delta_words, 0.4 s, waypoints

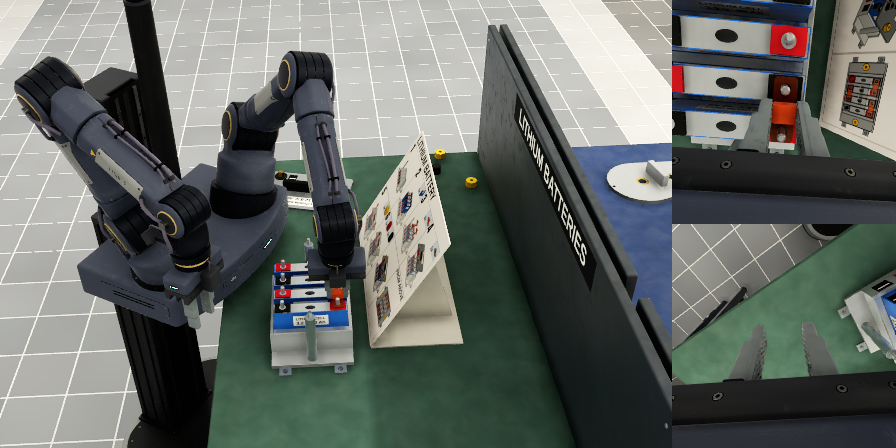R -268 976 1054, 0 100 0, 44 0 90, 33. L -30 1097 1242, -1 97 26, 100 0 4, 21. Base. Camera 2071, -2 60 80, 100 3 0

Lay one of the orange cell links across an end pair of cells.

R away 1 ccw 1 L right 0 tipaway 0 open 11 B500500500
